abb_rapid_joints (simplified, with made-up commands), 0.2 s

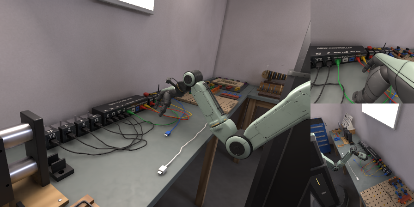R joints 94 25 111 -6 -94 40, 47 -633 68, 28 -25 -93, -63 -77 1, 47, tips 20 12 149, 20 105 150, 8 52 89, -13 49 80. Torso joints 468. Base. Camera 831 -130 425, -78 -53 -33, -58 81 9
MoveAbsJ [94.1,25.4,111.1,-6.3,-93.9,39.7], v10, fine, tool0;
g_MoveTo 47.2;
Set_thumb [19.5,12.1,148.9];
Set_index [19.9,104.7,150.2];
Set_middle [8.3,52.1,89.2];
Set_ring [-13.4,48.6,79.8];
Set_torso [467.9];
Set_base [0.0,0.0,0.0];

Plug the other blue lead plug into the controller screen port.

MoveAbsJ [100.8,23.0,114.3,10.8,-95.0,30.0], v400, fine, tool0;
g_MoveTo 33.9;
Set_thumb [19.5,21.5,148.9];
Set_index [19.9,94.1,150.2];
Set_middle [8.3,52.3,89.0];
Set_ring [-13.4,48.8,79.5];
